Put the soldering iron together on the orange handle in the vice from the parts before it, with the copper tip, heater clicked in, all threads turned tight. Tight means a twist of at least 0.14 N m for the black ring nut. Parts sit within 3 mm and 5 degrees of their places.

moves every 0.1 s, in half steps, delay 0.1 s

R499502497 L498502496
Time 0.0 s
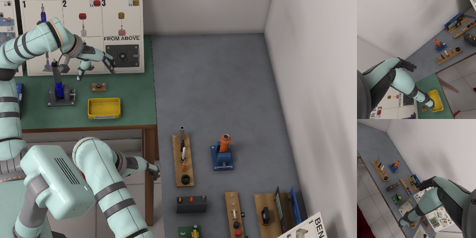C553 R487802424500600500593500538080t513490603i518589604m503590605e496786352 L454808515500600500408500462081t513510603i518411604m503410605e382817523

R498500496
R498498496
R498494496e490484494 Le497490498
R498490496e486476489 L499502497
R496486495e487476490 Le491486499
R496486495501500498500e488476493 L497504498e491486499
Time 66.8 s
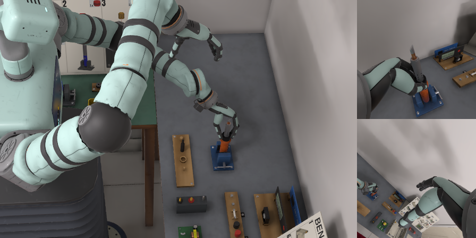C553 R519733466500600500600500508080t513490603i518589604m503590605e477706386 L553861503508585448401500485018t517478604i519446605m503449604e465818559

L493488500t500501500i500499500m500499500
L491478507t500501500i501499500m500499500
L491458518t499502500i500500499m500499499
L486444531t500502499i500499499m500498499
L475432541t498507500i500492500m500491501
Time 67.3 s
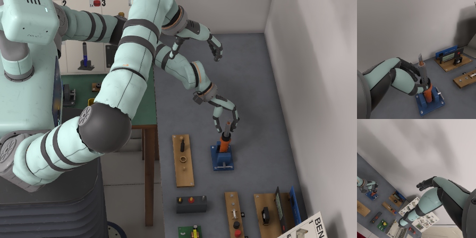C553 R519733465500600500600500508080t513490603i518589604m503590605e477706386 L552854507508585448401500485023t518480605i519443605m502447604e465815563

L466426545t497511500i499487500m501485501e465442577
L457424544t496514500i499483500m501481501
L450428540t497515500i499483500m501482500
L452436534t498511500i499490500m500488500
L459446526
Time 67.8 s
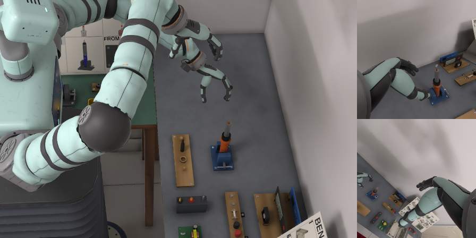C553 R519733466500600500600500508080t513490603i518589604m503590605e477706386 L542834520509585448401501485060t514497605i518423605m503425605e458802579

L471462518t499502500m500497500
L481480508
L490492501
hold
hold
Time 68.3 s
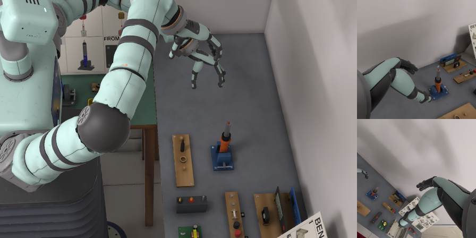C553 R519733465500600500600500508080t513490603i518589604m503590605e477706386 L536826524508585448401501486067t513501605i518421605m503421605e452794585

hold
hold
hold
hold
hold
hold
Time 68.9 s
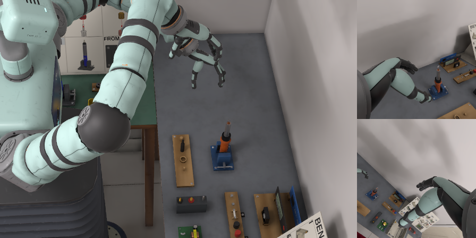C553 R519733465500600500600500508080t513490603i518589604m503590605e477706386 L536826524508585448401500486067t513501605i518421605m503421605e452793585

hold
hold
hold
hold
hold
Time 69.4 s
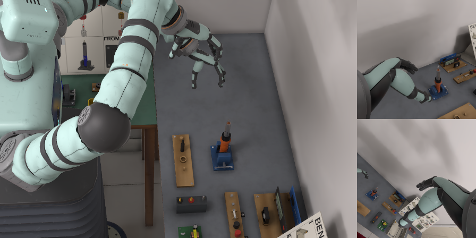C553 R519733466500600500600500508080t513490603i518589604m503590605e477706386 L536826524508585448401500486067t513501605i518421605m503421605e452793585

done
